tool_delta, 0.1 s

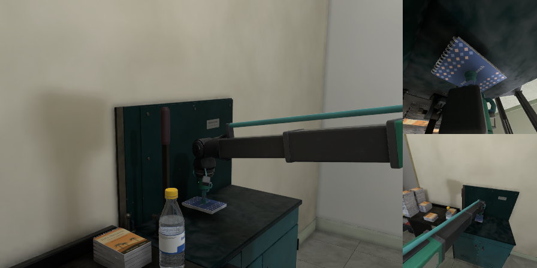R 11 427 1146, 0 100 0, 96 0 29, 0. Camera 475, 0 16 99, 100 0 0

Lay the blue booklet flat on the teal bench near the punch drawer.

R466477514500500500500
